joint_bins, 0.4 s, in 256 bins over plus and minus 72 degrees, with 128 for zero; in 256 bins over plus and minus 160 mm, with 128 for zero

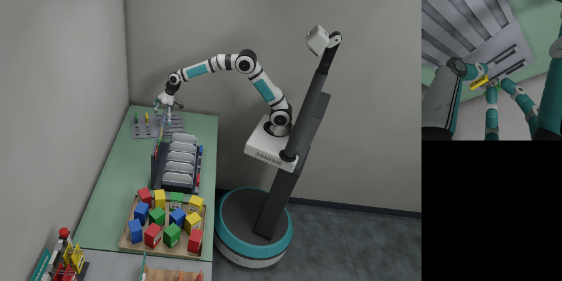R joints -12 38 85 14 40 -37, 722 181 124, 26 21 -94, 73 60 33, 28, tips 0 -22 147, 113 -37 129, 13 18 147, -13 18 146, -113 -37 129. Torso joints 683. Base. Camera -79 1442 1228, 26 -71 -65, -89 -44 13

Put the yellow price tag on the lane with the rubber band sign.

132 153 92 127 139 127 45 128 128 128 128 128 128 128 128 128 128 128 128 128 128 128 128 128 128 128
